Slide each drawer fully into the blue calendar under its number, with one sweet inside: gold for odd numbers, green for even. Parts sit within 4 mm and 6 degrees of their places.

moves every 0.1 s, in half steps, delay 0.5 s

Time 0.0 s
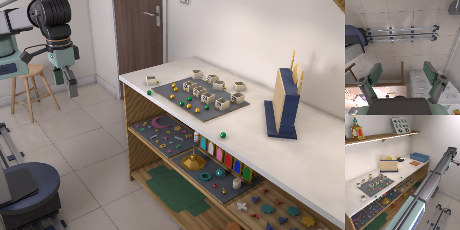C530 R425607476500600500559500419096e411556495

hold
B500498500
B500492500
B500485500
B500477500
B500470500
B500463500
B500456500
B500450500
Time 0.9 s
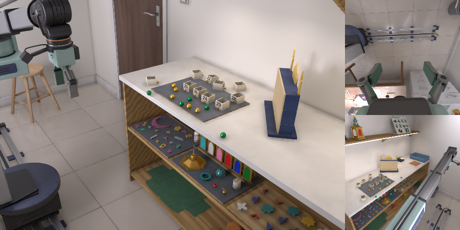C530 R426607474500600500559500419096e411556494

B500445500
B500441500
B501438500
B501435500
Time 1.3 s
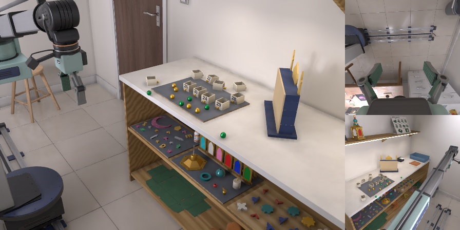C530 R436607461500600500559500419096e422556480

B500432500
B500430500
B500429500
B500429501
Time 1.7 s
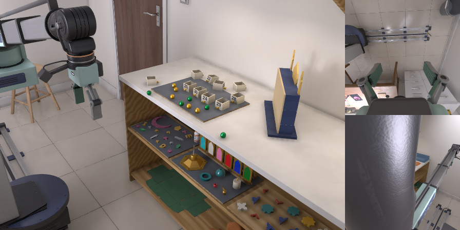C530 R452607440500600500559500419096e437556459

B500430501
B500432500
B500435500
B500439500
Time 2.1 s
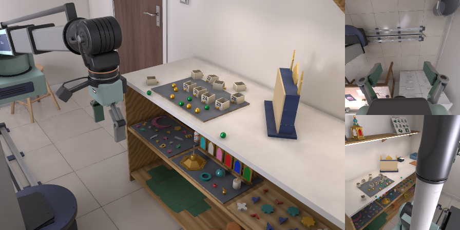C530 R470607415500600500559500419096e455556434

B500443500
B500447500
B500452500
B500458500
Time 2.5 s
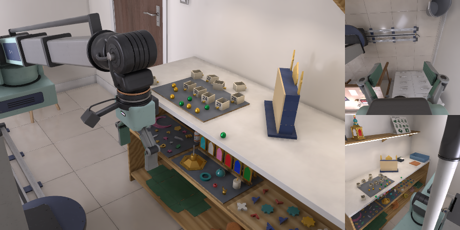C530 R486607394500600500559500419096e469556416

B500465500
B500472500
B500479500
B500487500
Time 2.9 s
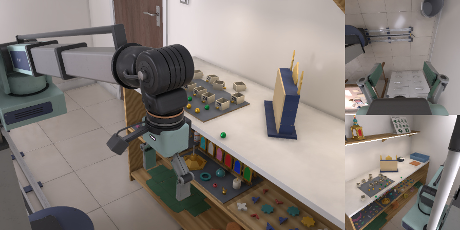C530 R503607372500600500559500419096e488556391

B500494500
hold
hold
hold
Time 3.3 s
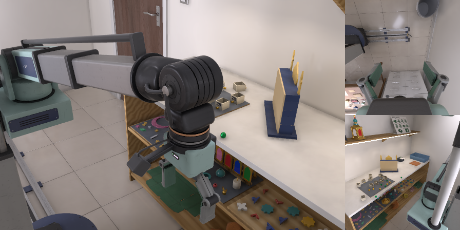C530 R510607361500600500559500419096e495556380

hold
R499504518
R499508540
R496514576
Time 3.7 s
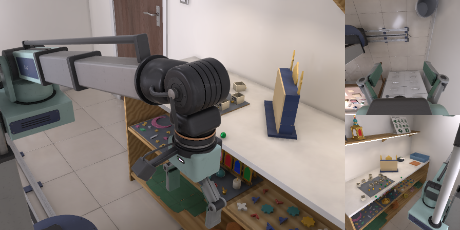C530 R511607360500600500559500419096e496556379

R495518606
R492522628
R492524636
R494526640
R494526640
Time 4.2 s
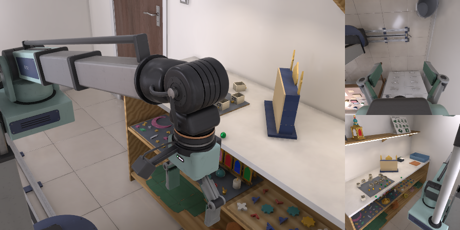C530 R511608364500600500559500419096e496558385

R494526640
R492526640
R492526640
R494526640
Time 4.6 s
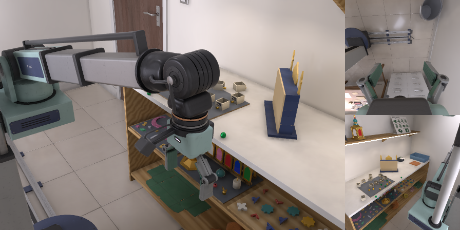C530 R510612385500600500559500419096e493562406

R494526640
R494526638
R492526640
R492526640
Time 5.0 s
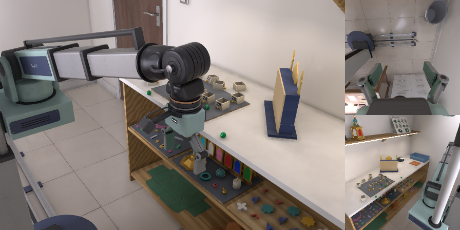C530 R509616410500600500559500419096e491566429

R494526640
R494526640
R494526640
R492526640
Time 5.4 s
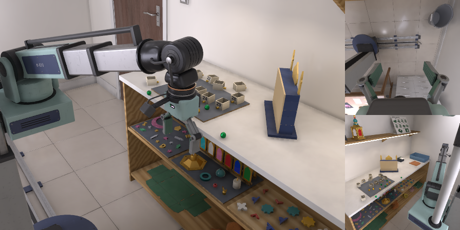C530 R508621434500600499559500419096e488571452

R492526640
R494526638
R494526640
R494526640
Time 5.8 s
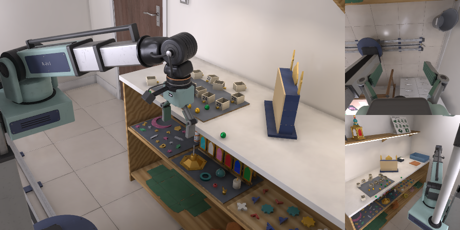C530 R507625455500600499559500419096e486574468

R492526640
R492526638
R492526638
R494524640
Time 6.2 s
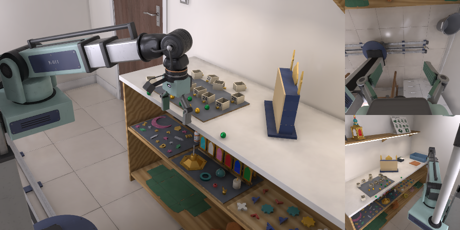C530 R505630482500600499559499419096e483579495

R494524640
R494526640
R494526640
R492526640
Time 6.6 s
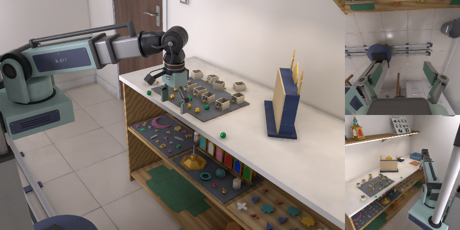C530 R504634503500600499559500419096e481583510

R492526640
R494526640
R494526640
R494526640
